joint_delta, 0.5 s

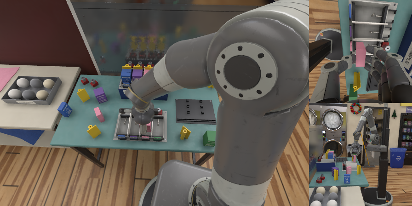R joints -33 16 20 131 -27 36 45, 326 314 1015, 8 2 -100, 97 22 8, 22, tips 0 -23 176, 30 23 178, 0 22 178, -30 22 178. Torso joints 847. Base. Head 15 56. Camera 8 176 1704, 54 15 -83, 27 -96 0

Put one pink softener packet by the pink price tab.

R500520498496503494499485t500514495i500493498m500490497r500492497 B500500500
